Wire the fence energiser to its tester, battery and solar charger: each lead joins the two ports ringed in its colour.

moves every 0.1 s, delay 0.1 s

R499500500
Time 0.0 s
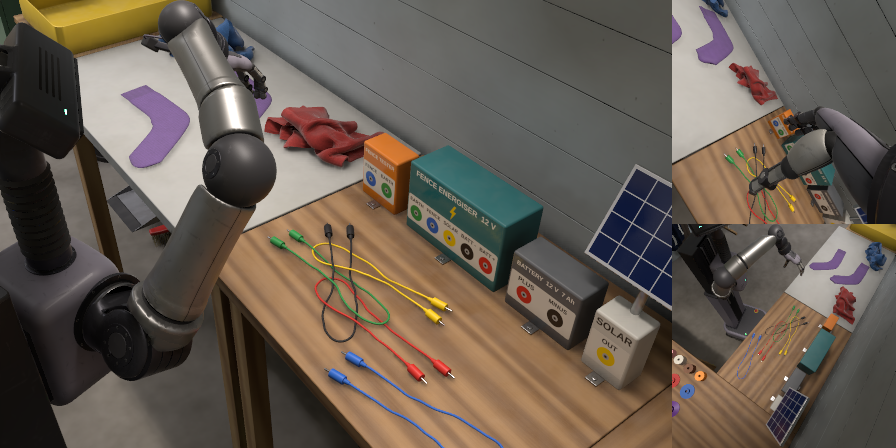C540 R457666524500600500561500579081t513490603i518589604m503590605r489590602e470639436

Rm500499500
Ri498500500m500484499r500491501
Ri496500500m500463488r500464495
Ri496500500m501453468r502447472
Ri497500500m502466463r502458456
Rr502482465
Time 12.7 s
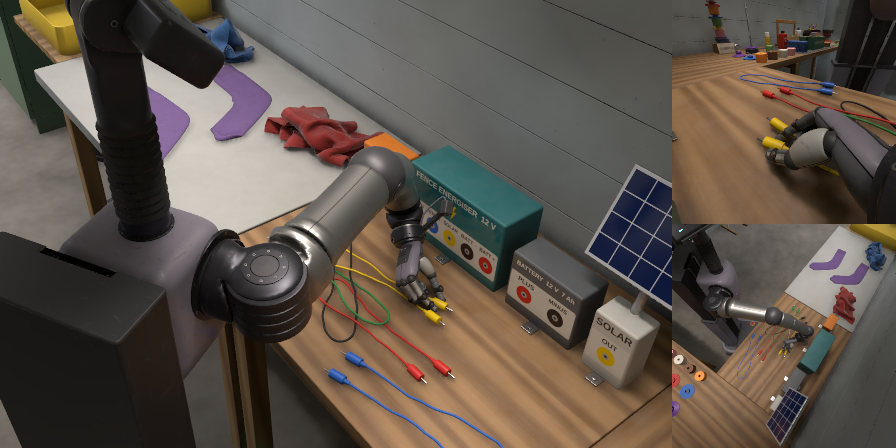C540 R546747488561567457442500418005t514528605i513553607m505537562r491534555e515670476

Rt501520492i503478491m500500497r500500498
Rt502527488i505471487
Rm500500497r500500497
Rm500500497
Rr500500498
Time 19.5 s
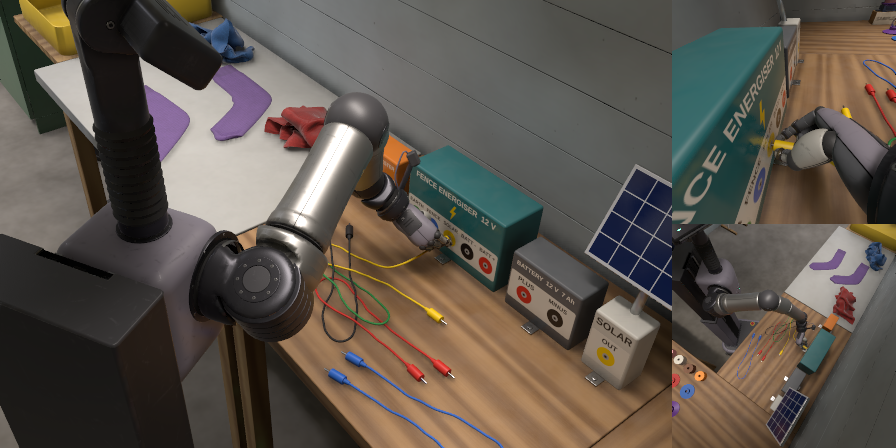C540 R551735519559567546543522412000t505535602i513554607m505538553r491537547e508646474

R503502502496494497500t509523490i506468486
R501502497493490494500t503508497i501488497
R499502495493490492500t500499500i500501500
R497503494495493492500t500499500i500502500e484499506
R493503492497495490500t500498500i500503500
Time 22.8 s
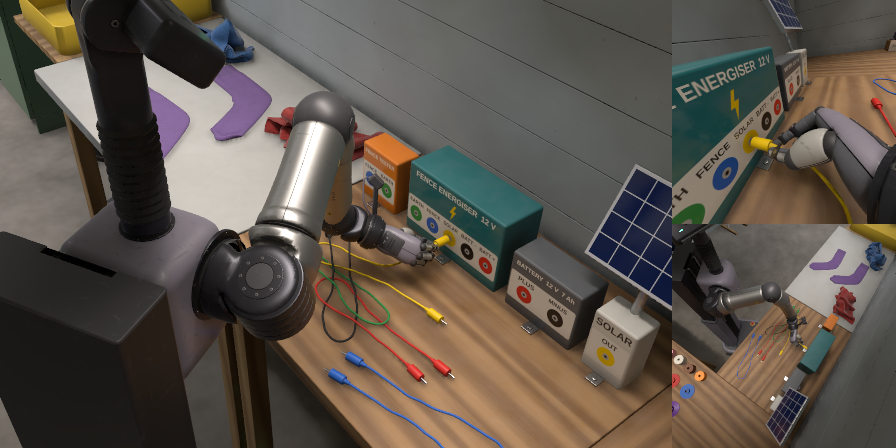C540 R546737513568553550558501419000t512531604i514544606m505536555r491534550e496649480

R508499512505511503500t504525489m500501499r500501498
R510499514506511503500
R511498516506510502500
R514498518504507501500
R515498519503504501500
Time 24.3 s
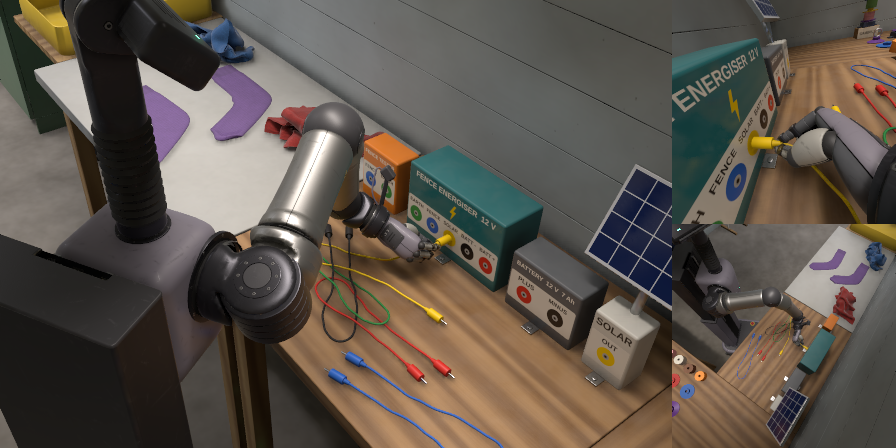C540 R547738515574555540541510410000t508540601i514543605m505537553r491535548e500653480

hold
R511497509500497498500t507515492m500501499r500501499
R508496506499494497500t506505497i503486493m500500501r500500501
R504496502498492496500t505486502i500508500m500499506r500499504
R500494499498491496500t505473503i499524500m500500507r500498508
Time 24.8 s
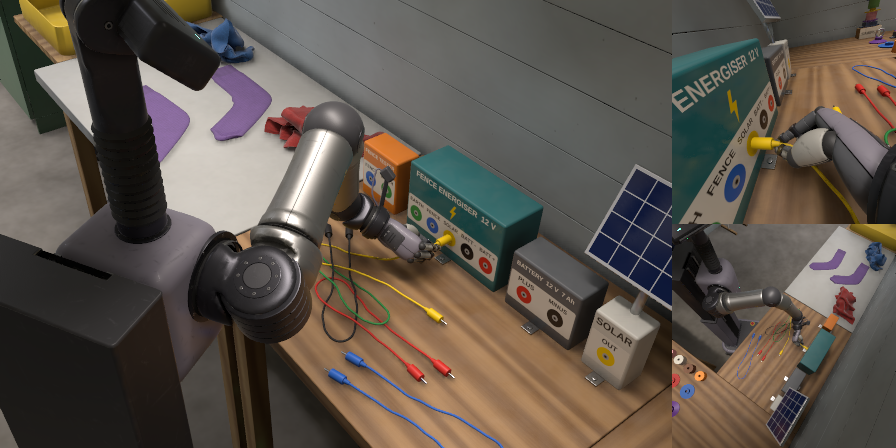C540 R547738515573554541543509410000t508539601i514543605m505538553r491536547e500653480

R495486494498492497500t504472503i499527500m500500506
R489479488498496498500t502480501i500523499m500500504r500499506
R480469482498503500500t500492500i500508499r500500502
R476464480499511501500i499500500
R479473481499521503500i500497501
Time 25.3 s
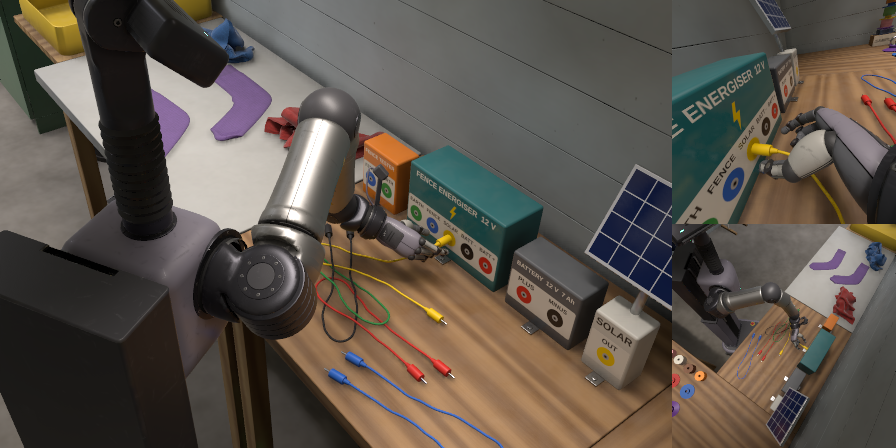C540 R545733513572553545550505414032t513510604i513572605m505537562r491533556e497646479

R485486484499529504500
R490498486499535506500i500499500
R493504488499537506500
R494506487499538506500
R494506487499537506500
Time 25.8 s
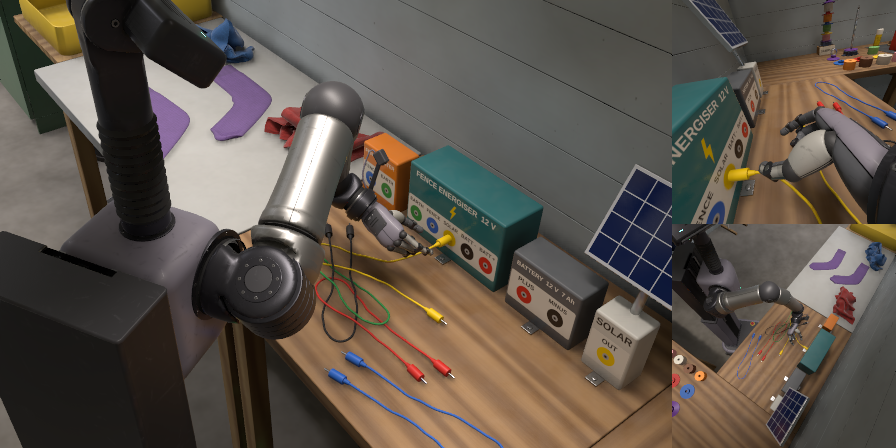C540 R540727506580557517516506402031t513509604i513569605m505537562r491534556e499644477

R494506487499537506500
R495505487499537506500
R496506487499538506500
R496506487499537505500
R495509483499535505500
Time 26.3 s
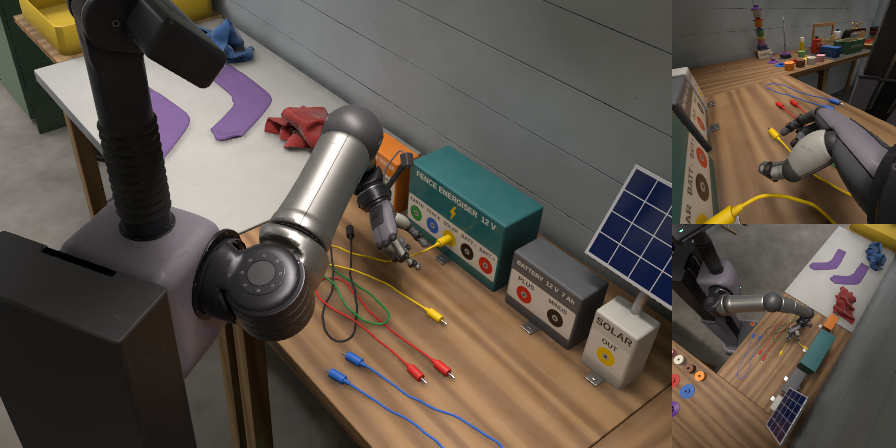C540 R538730499573564476466504406031t513509604i513569605m505537562r491534556e507655478

R494512479499531504500
R493514476499522503500
R492515477500513502500e510501495
R493511483
hold
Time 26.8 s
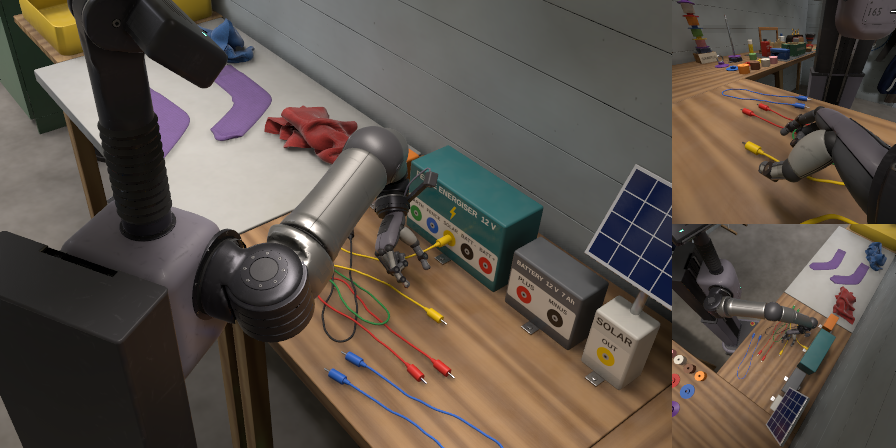C540 R535735491556567451434500425031t513509604i513569605m505537562r491534556e514661476

hold
hold
hold
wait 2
R508508491500501500500t500505500i500495500
R516516483
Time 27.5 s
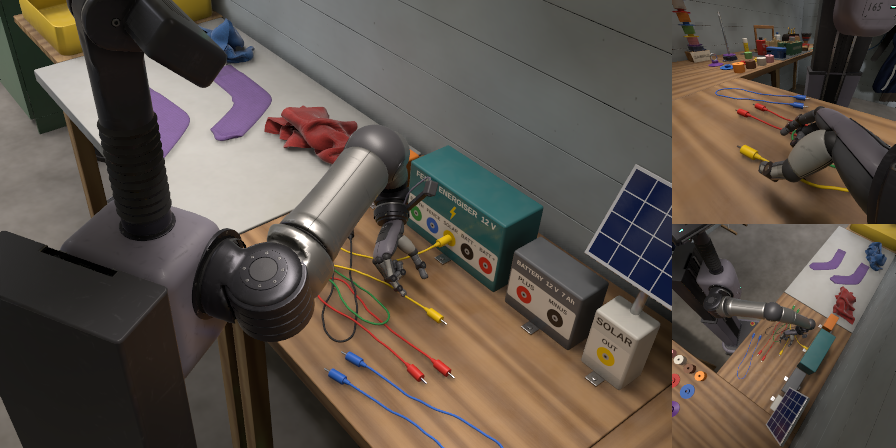C540 R534736489555567450432500426031t513509604i513569605m505537562r491534556e514660476

R522524477500502500500t500505500i500495500
R522526477t500504500i500495500
R516523482t500504500i500495500
R510518488t500504500i500495500
R504511494t500504500i500496500
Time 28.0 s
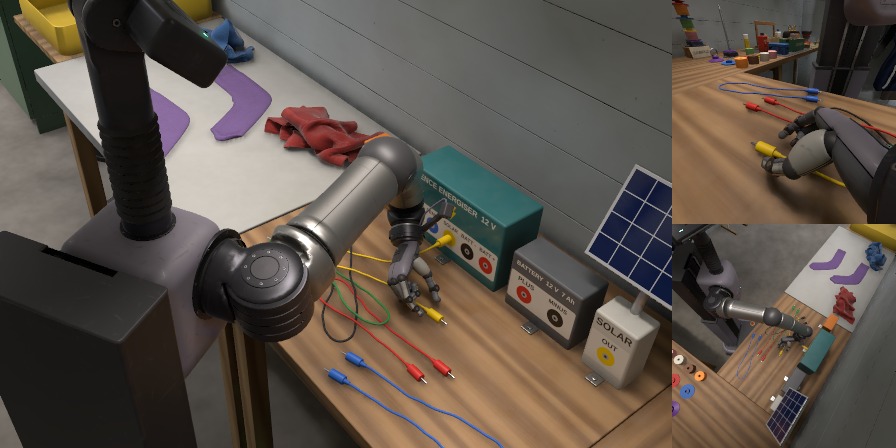C540 R541744482553567449431500428020t513516604i513561605m506537562r491534556e519665473

Rt500504500i500495500
R500501499t500504500i500495500
Rt499504500i500495500
Rt499504500i500495500
Rt499504500i500494500
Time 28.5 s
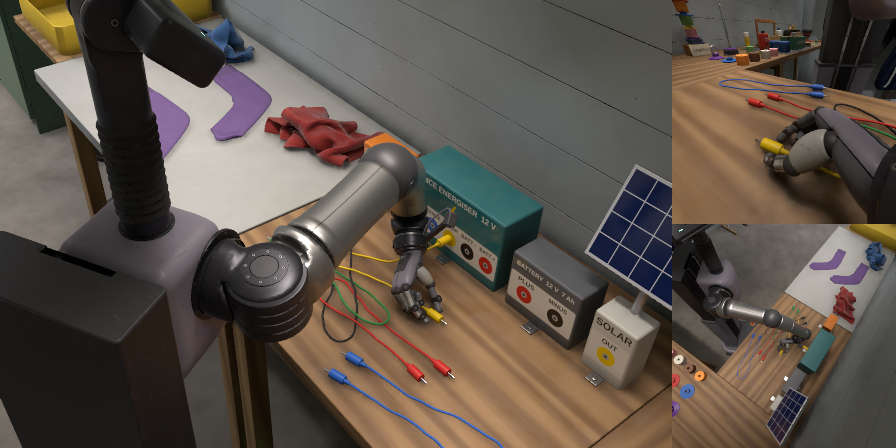C540 R542747480554567449431500428012t513521604i513555606m506537562r491534556e519666473

Rt499504500i500494500
Rt499504500i500493500
Rt500505500i501492499
Rt500505498i501492497r500500499
Rt501514495i503484493m500500498r500500498
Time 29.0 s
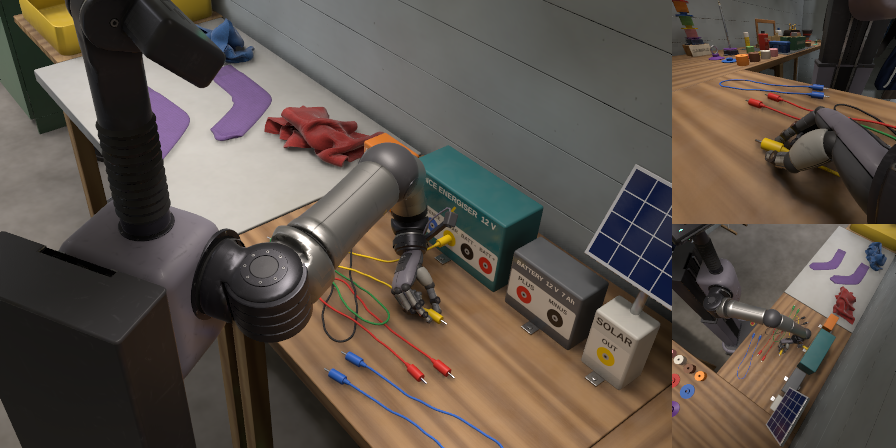C540 R542747480554567449431500428006t513525605i513551607m506537562r491534556e519666473

Rt502522491i505477488m500500497r500500497
Rt502524490i505476488
Ri505477489m500500497r500500498
R499499500r500500498
R501492498500498500500m500500497r500500498
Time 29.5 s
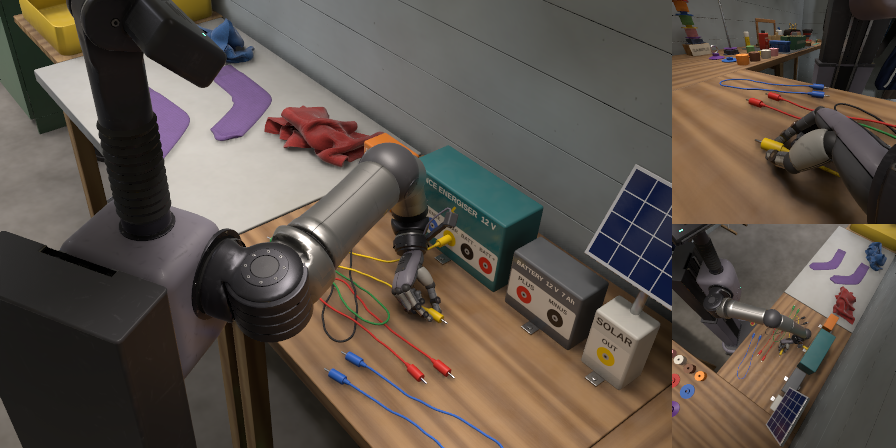C540 R543747480554567449431500428004t514526604i513548605m506537559r491534553e519666473

R503482495500494500500
R509466489500488500500t501519493i504480491m500500497r500500498
R514456481500482500500t500512496i502486495r500500498
R523458472500476499500t500510497i502489496m500500498r500501498
R531468463500471499500m500500498r500501498
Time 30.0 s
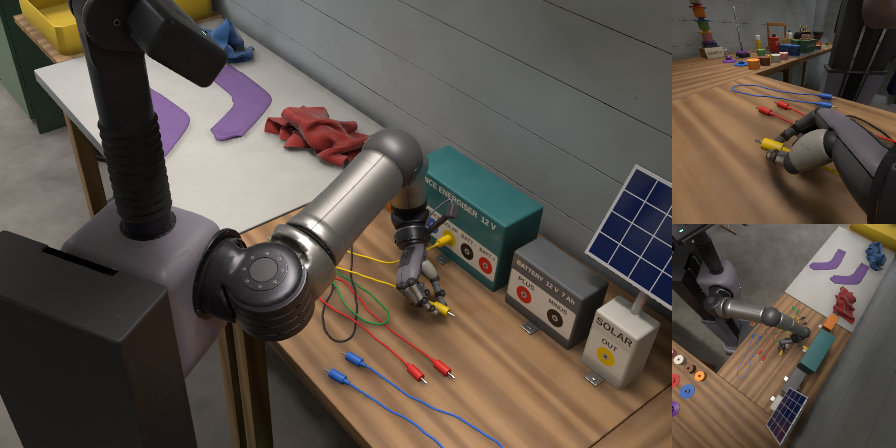C540 R545741479557567453436500423004t513526604i513549605m506537555r491534550e520657471

R538480457499468500500t501510497m500501498
R541489454499466500500r500501499e504463475
R543494452499466500500t501513496i502487495r500501499e503468476
R543496452500466500500t502516495i503484494r500501499
R543497451500466500500t502518494i503482493
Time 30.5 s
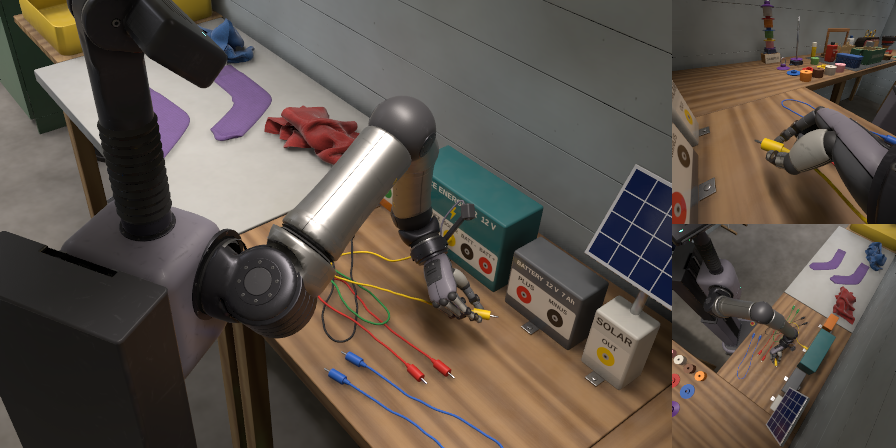C540 R559731465572567479471500404006t513525604i513549606m506538553r491535548e522640461

R543498451500466500500t502520493i503480491
R543498451499466500500t503522491i503478489
R543498452499466500500t503523491i503477489
R544498453499466501500
R544501456500467501500
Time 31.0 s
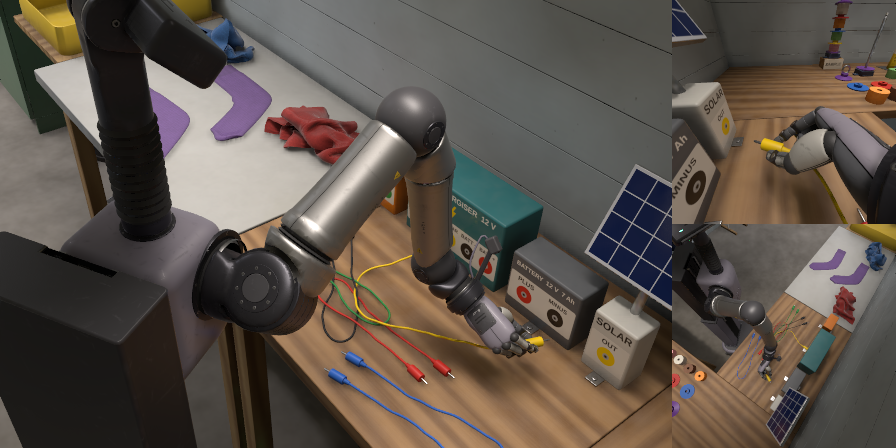C540 R577730447574566513517500401005t513526604i514548606m506538552r491536547e524632453

R543510472500472501500
R540519489500478500500
R534519504500486500500
R527514511
R517507510
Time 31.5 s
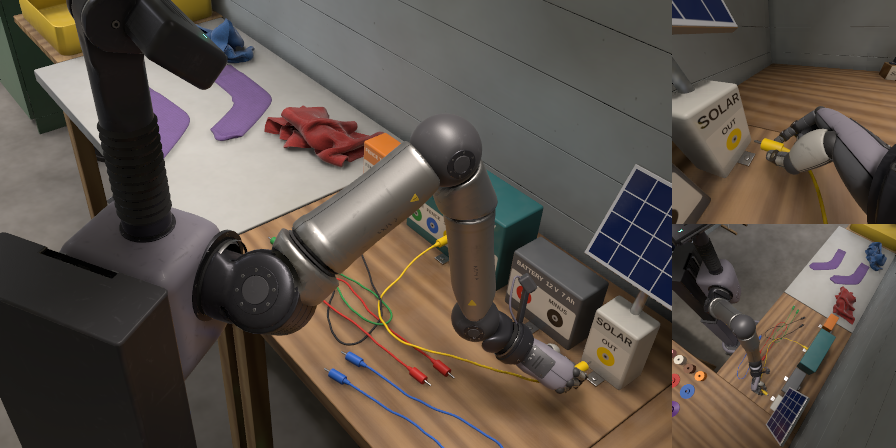C540 R594734436563567539553501415005t513526604i514548606m506538552r491536547e534636442

Rt503517494i502484493
R502500503500499499500t503511497i501490496
R500499501
Rt501511497
hold
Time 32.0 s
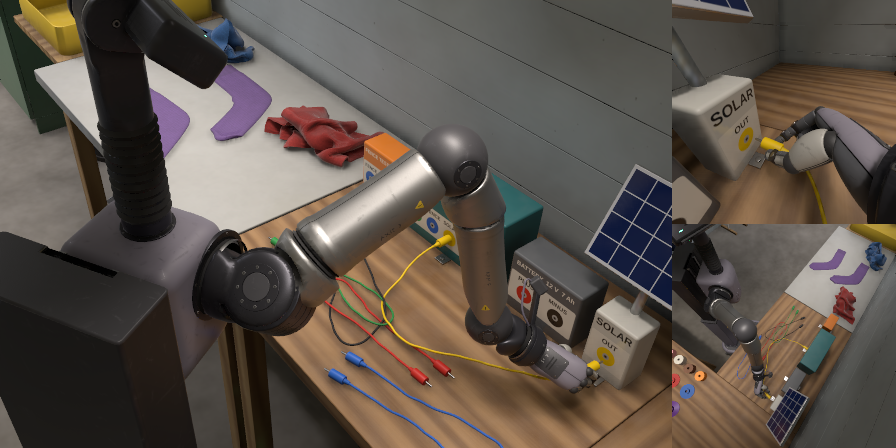C540 R600737439561567542556500417006t515526604i513549605m506538552r491536547e536639442

hold
R503499502499495501500
R506499504498492502500
R508499505498492502500
R507499506
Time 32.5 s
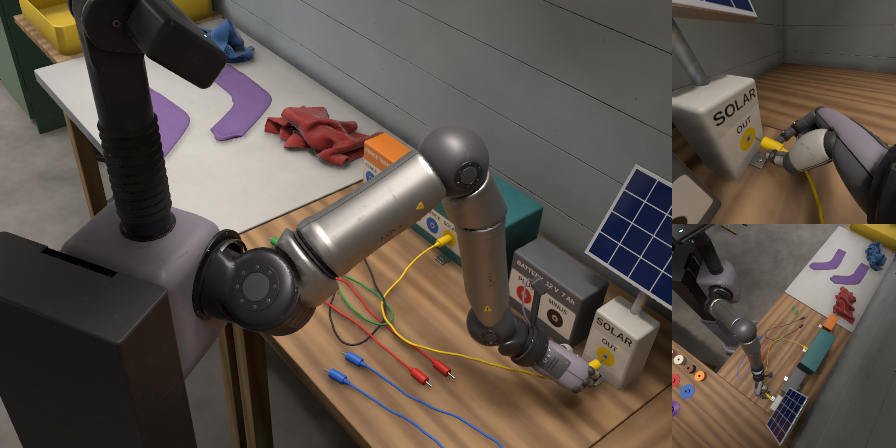C540 R600737440560567544559500420006t515525604i513549605m506538552r491536547e536639441

R506498505
R504498504500499500500
hold
R501499501
Rt500514496i502487496
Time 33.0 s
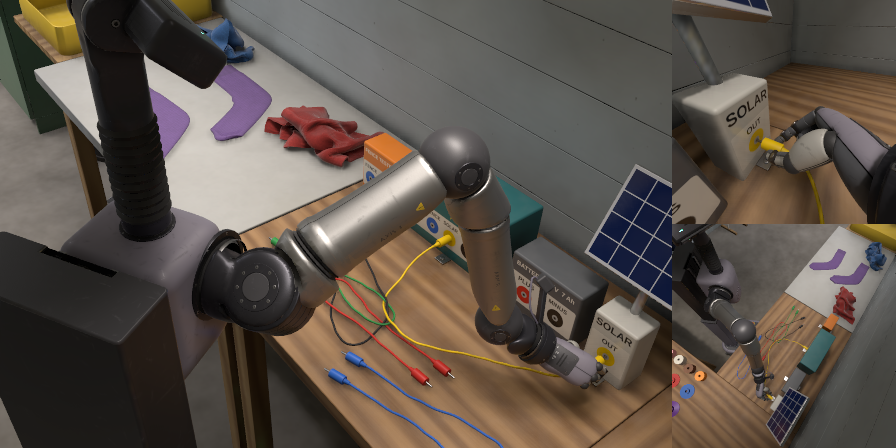C540 R602736442557569546563500422006t514525604i513549605m506538552r491536547e537639441

Rt501516494i503485494
Rt501519494i503483493
Rt502520493i503480491
Rt503522491i504478489
Rt503523491i504477489
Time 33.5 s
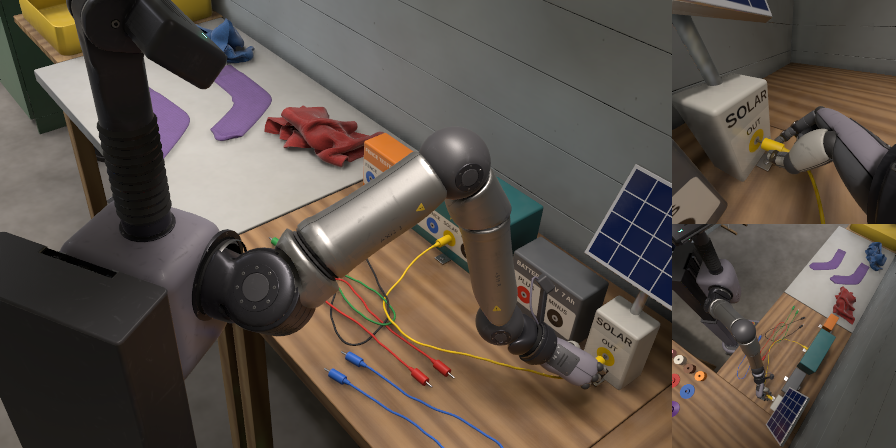C540 R603737441557569546563500422005t513526604i514549606m506538552r491536547e537639441

R500499502
hold
hold
R502499503t504527488i505474487
R503499505501500500500t505532484i507470482
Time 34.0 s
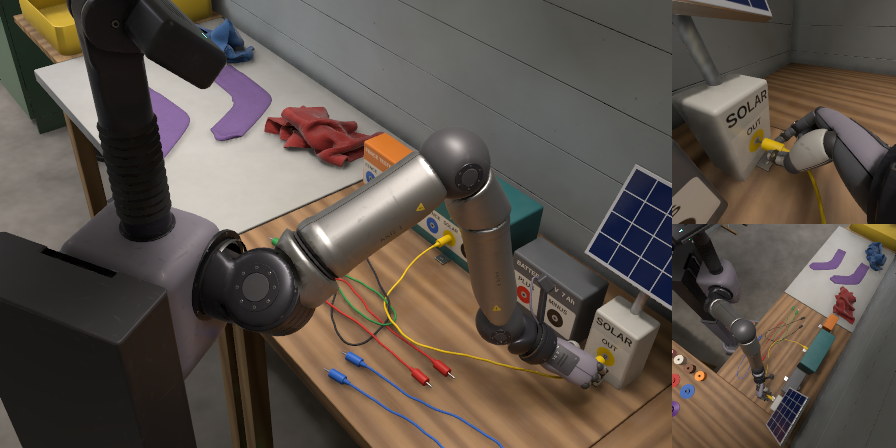C540 R603737442557568546563500422005t513526604i513548605m506538552r491536547e537639441

R505499508503503502500i507469481
R508499511506507505500t505532484
R513499516511514509500
R516499520515518512500
R514498520514515510500
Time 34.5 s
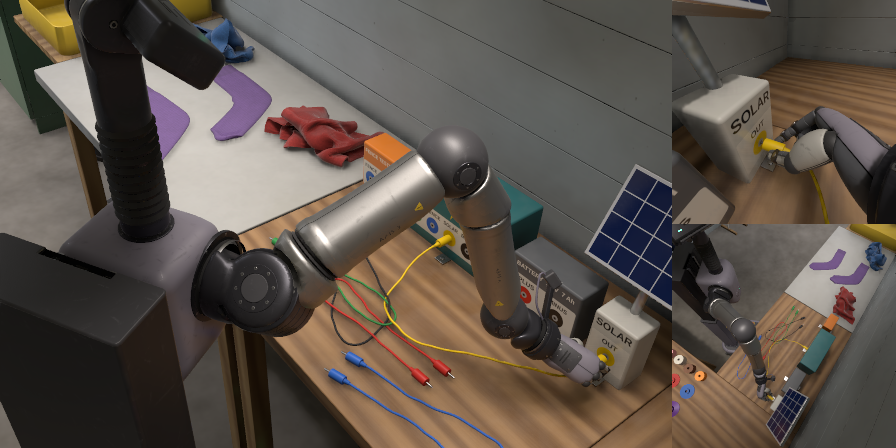C540 R604737443556569545558506418004t511527604i513549605m506538552r491536547e536639441

R512499518510509506500t508531484i507468480
hold
hold
Rt512528486
hold
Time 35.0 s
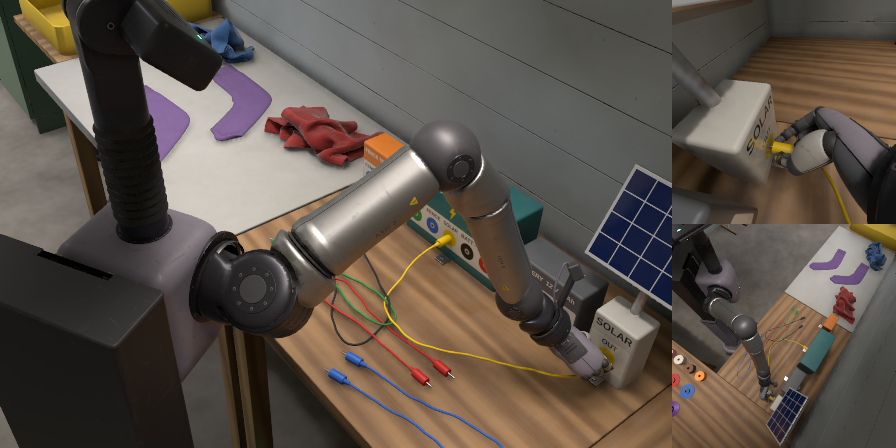C540 R606736445557569545544521413001t503530602i513550606m506538552r491536547e535638444

R505501509500499499500t510521492i505473487
R503501503496495497500t503507498i501490497
R500501498493491494500t500499500i500501500
R498501496494490492500t501498500i500502500
R494501494496493492500t501497500i500502500
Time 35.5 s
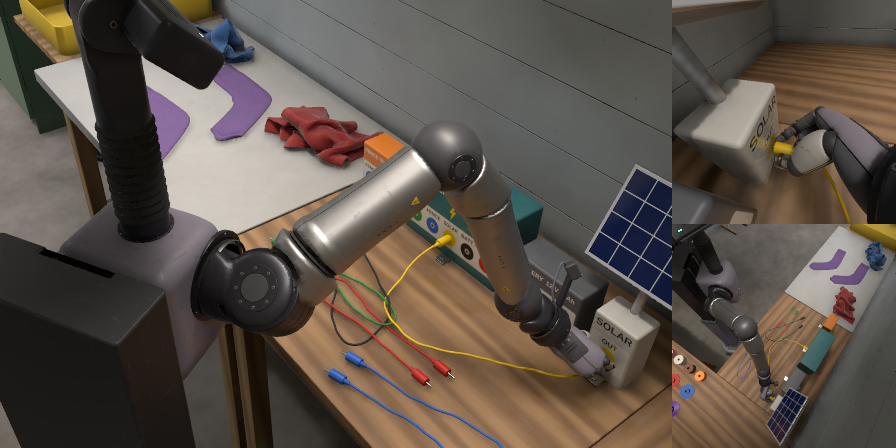C540 R607736445557569545549516414004t502529602i513552606m506538552r491536547e535638443

R490501492499495490500t501497500i500503500
R486500491500496487500t505495501i500504499m500499504r500499504
R484501490500496485500t509495502r500498505
R483502490500496484500t510496503m500498506r500498506
R485502492501496487500t505499501m500499506r500499504
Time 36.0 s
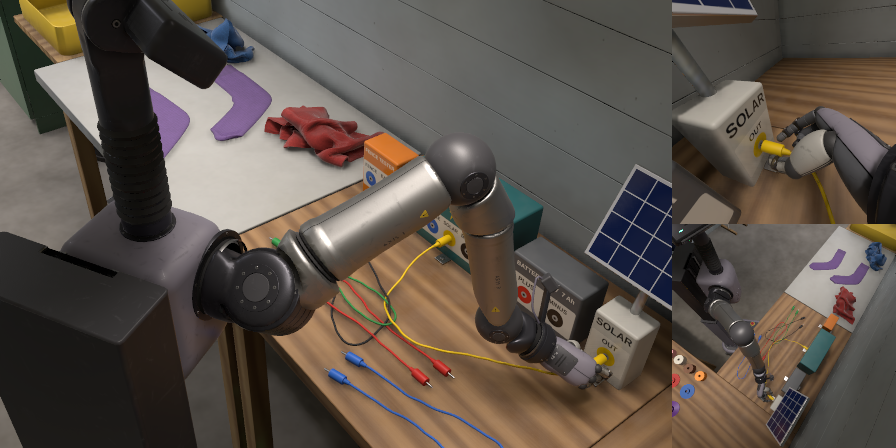C540 R603737442563561548557506418013t509522603i513556605m506537556r491534551e538640438

R489501495501497490500t502501500i500499500r500500503
R493500497t500502500i500499500r500500502
R496500499500499497500m499501502
hold
hold
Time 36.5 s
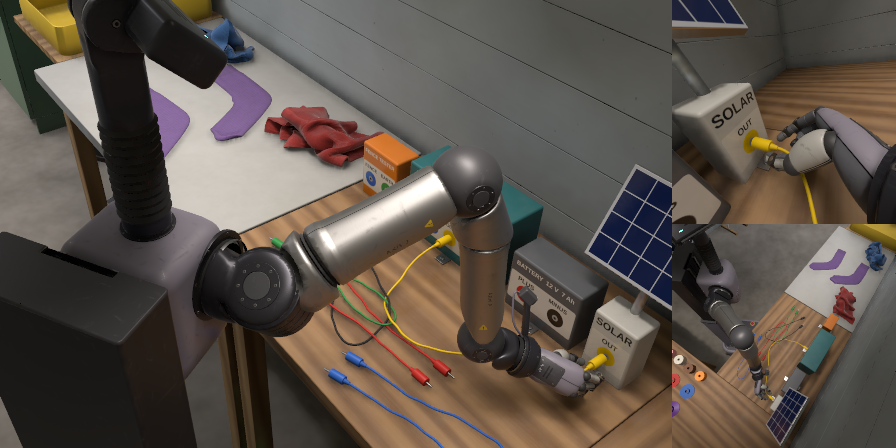C540 R600737440568553551559500420012t513522604i513556605m505536562r491534555e540644437

R499499500
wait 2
Rt500505500i500496500
hold
Rt500505500i500496500
Rt500505500i500496500
Rt500505500i500496500
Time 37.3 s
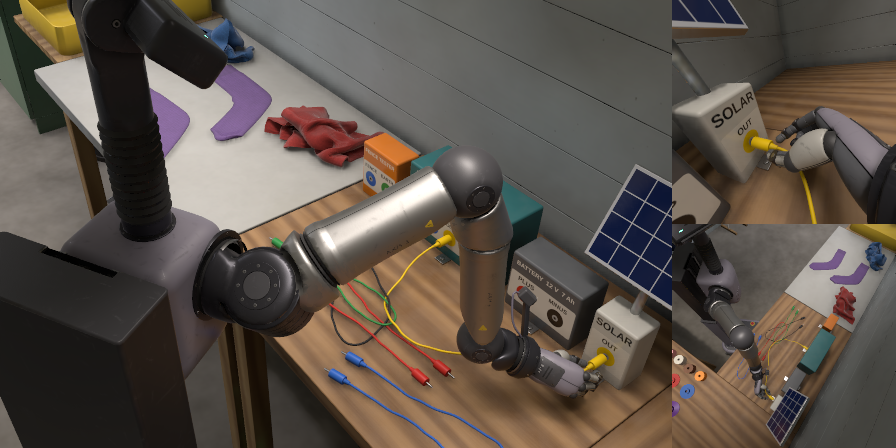C540 R600737440568553551560500420005t513527605i513553605m505537562r491534555e540644437

Rt500505500i500496500
Rt500499500i501496500
Ri501495500
Rt500507498i500496499
Rt502518494i502489495m500500498r500500498
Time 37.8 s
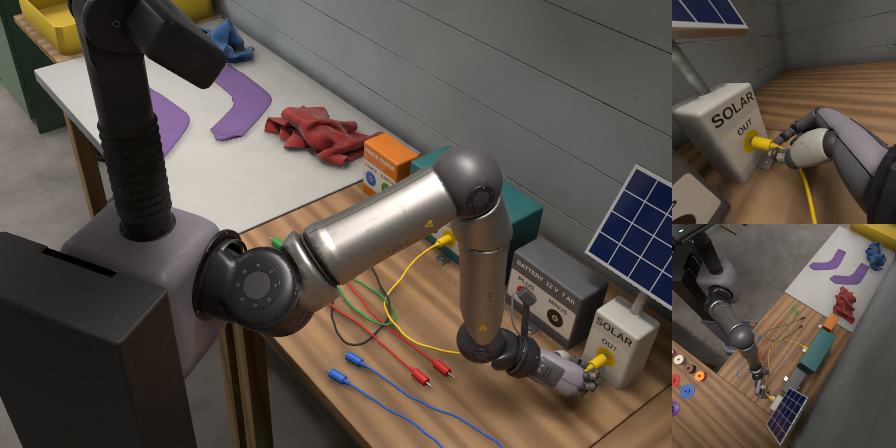C540 R600737440568553551560500420001t513529605i514547606m505537562r491534555e540644437

Rt503522492i503486493m501500497
Rt502520492i503483492r500500497
Rt502519492m500500497
Rt502521490i501480490r500500498
R500499501i502479490m500500497r500500498
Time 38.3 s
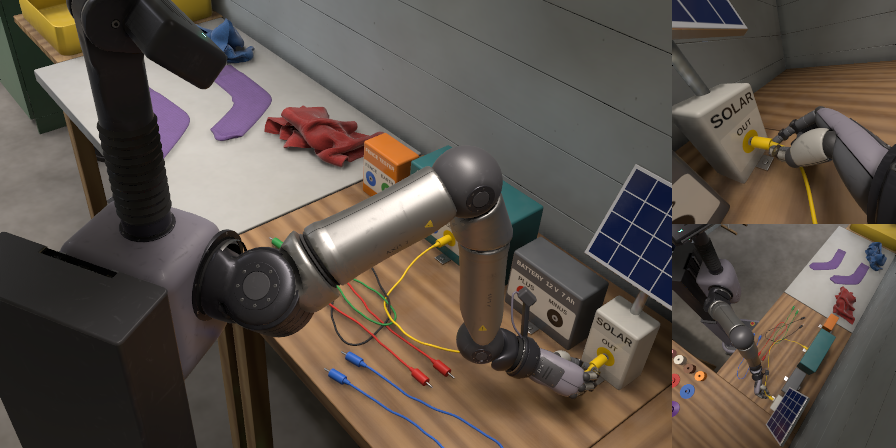C540 R600737440568553550559500420000t513533604i516547605m506537560r492534552e540644437

R500499501t503522490r500500498
R501499502501501500500i504479490m500500497r500500498
R503499505502504501500r500501498
R504499508503507502500m500500498r500501498
R506499511504509503500t504524488i504477488m500500498
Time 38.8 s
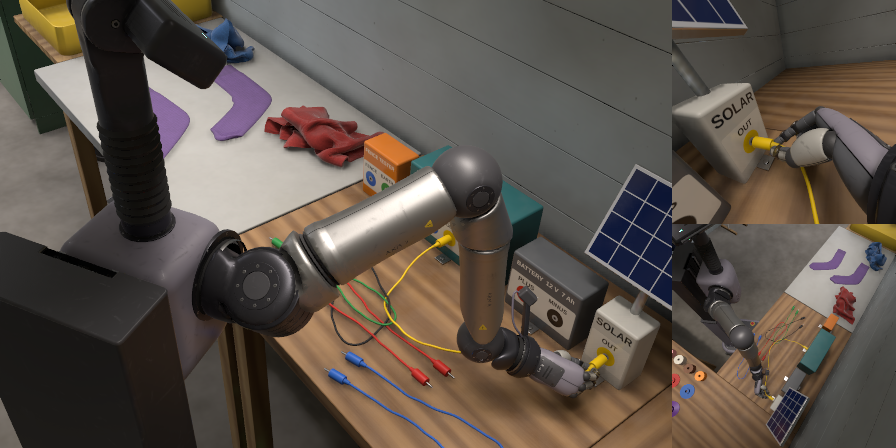C540 R600737440569553550559501419000t511534604i514547605m505537555r491534549e540644437

R508499513505510503500r500501499
R509499515505511503500m500501498r500501499
R511498517505510502500t507519491m500501499r500501499
R512497520504507501500
R513497521t508515493i503482491
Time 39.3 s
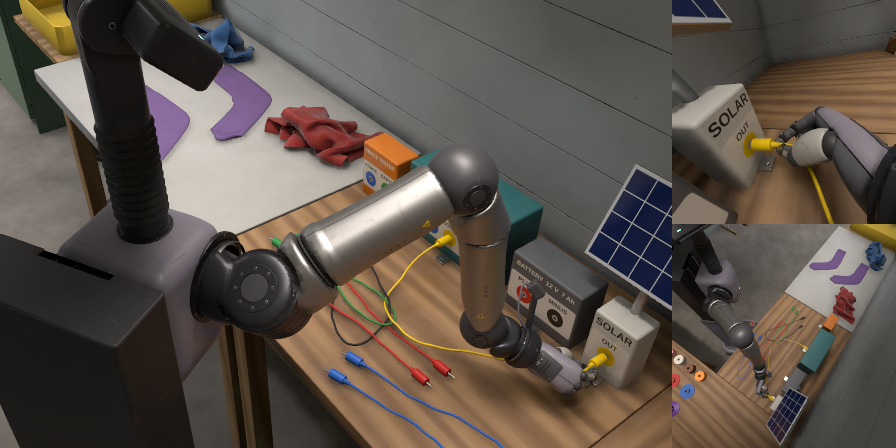C540 R601737441573554542546508411000t507542601i515542603m505538553r491536547e540643438

hold
R514497519501499499500
hold
hold
hold
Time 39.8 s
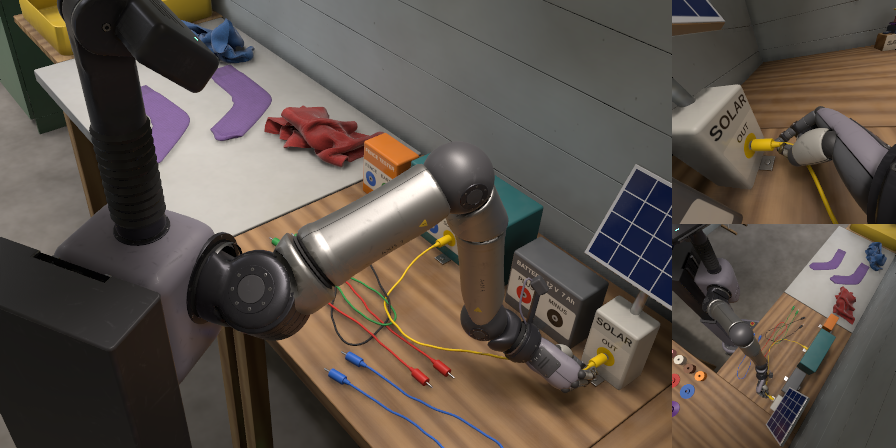C540 R601737441574554539541510409000t507543600i514543603m505538552r491536547e539643439

hold
R515498518
R516499518
R516500517
R517500517
hold
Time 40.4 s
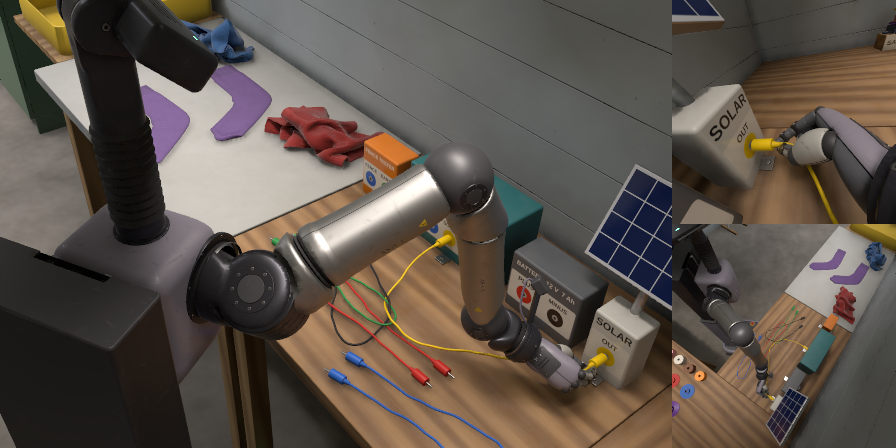C540 R601737441574554539541510409000t507543600i514543603m505538552r491536547e539644439

hold
hold
hold
R512496516
R511496514500497498500t508509495i503485492m500500501r500500501
R508495511499494497500t507496501i501498499m500498503r500499504
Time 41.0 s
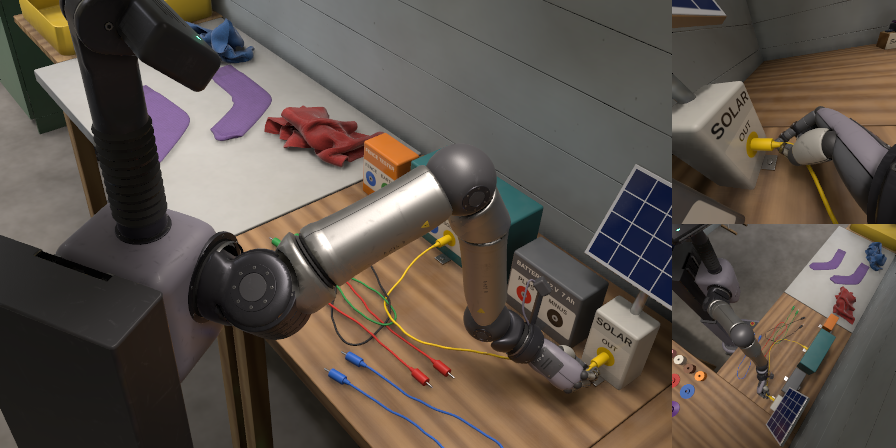C540 R602738441574554540541510409000t507544600i514542603m505538552r491536547e540644439

R505495507498492496500t506479504i499514502m500499505r500500505
R502494503497490496500t506474505i498519503m500499505r500498507
R497490498497491497500t507475503i498520502m500500504
R489484490497493498500t505485501i499512500m500500502r500499504
R478473487498499499500t501496500i500503500m500500502r500500503
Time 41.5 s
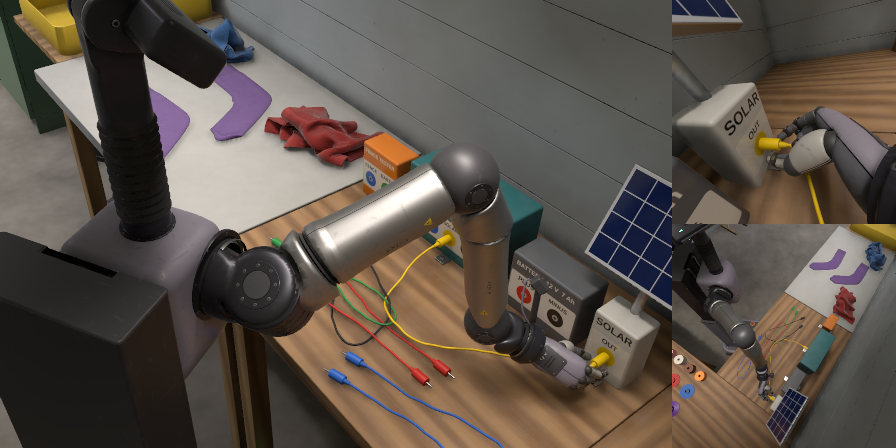C540 R603737443572553545549506413016t512520604i513560605m505537558r492534554e540643439

R467463489499506500500i500498500m500500503r500500501
R458464496500516502500t499502500m500500503
R453475506500525503500
R451487514499532504500
R450495519499536505500
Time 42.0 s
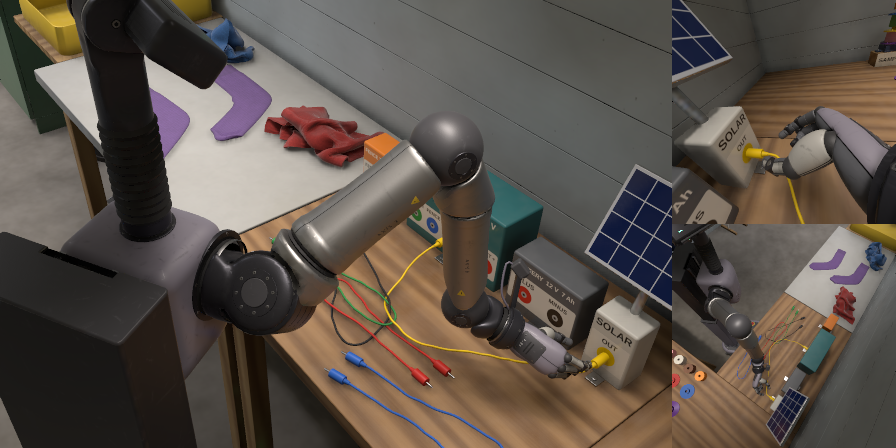C540 R591726440576554537540506409021t513516604i512562605m505537562r492534556e532631439

R448499522499538506500
R447500523500538506500
R447501523500539507500
R448501523500539507500
R449501523500539507500
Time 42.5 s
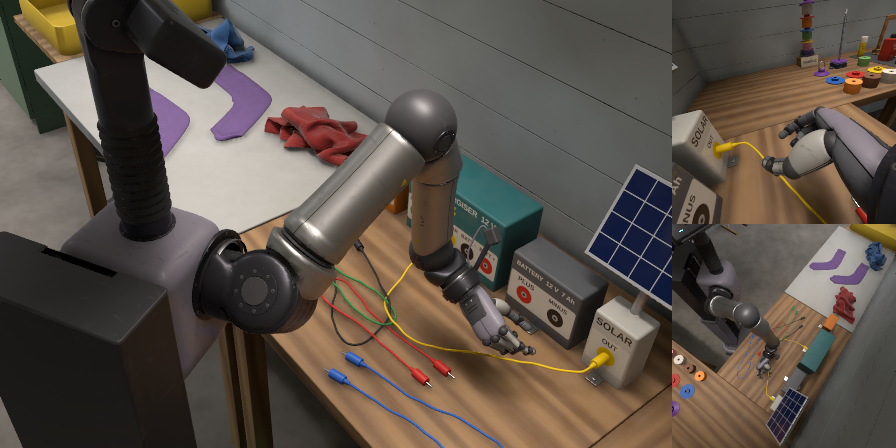C540 R573724446581559498493506400020t513516604i512562605m505537562r492534556e526631448

R449501523500538507500
R449500523500538506500
R449500523500539506500
R450508522499536506500
R451521521499530505500
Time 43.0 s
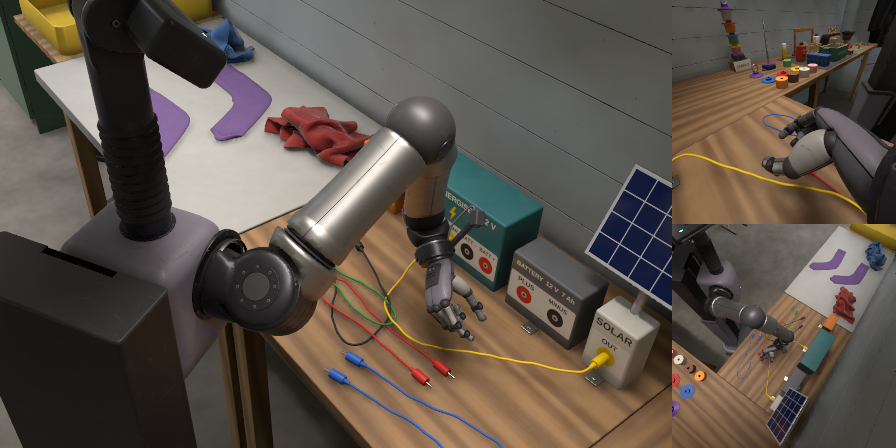C540 R553725453565564460445504417020t513516604i512562605m505537562r492534556e527636453

R457530518500522504500
R466532513
R477525508
R487515503
R494507501
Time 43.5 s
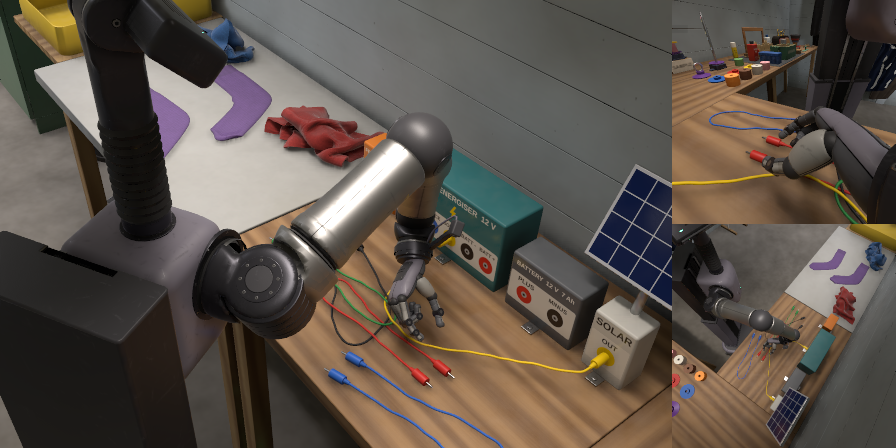C540 R538734459548567443423500436020t513516604i512562605m505537562r492534556e528646460

hold
hold
hold
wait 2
R505508492
R510516485500499500500
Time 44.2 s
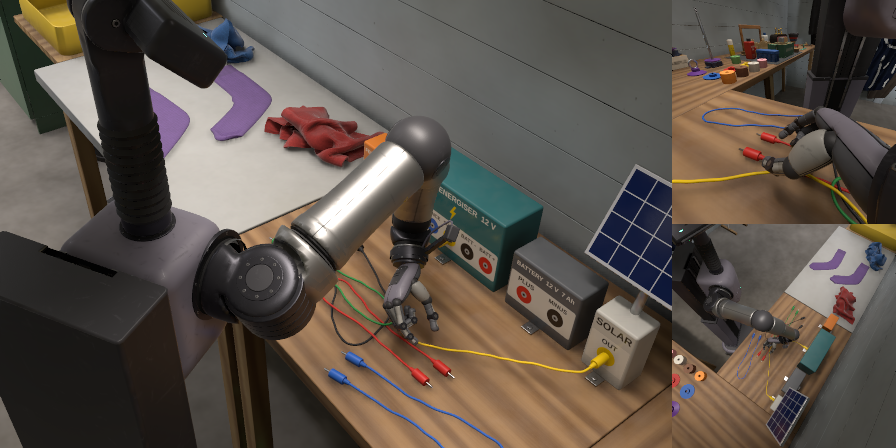C540 R536736459547567443423500436020t513516604i512562605m505537562r492534556e528648461

R515524479
R516525479
R512523483
R508518488
R503511494
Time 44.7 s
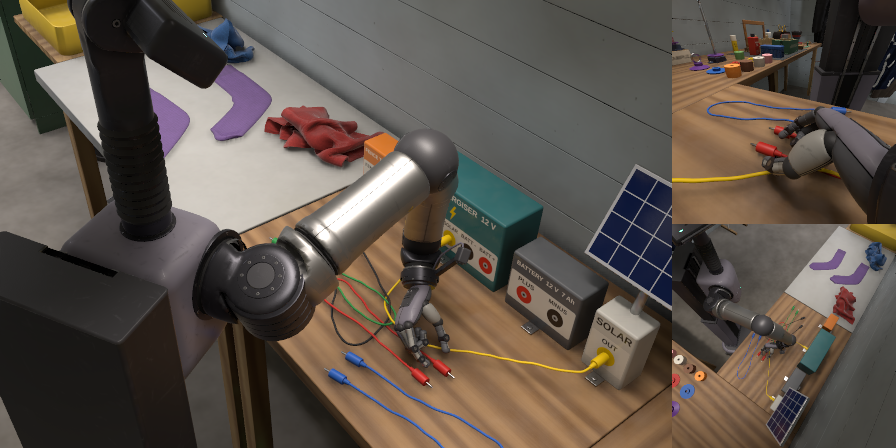C540 R542744453548567443423500436020t513516604i512562605m505537562r492534556e531652460

hold
hold
hold
Rt500504499i501495499r500500499
Rt500510498i501490498m500500498r500500497
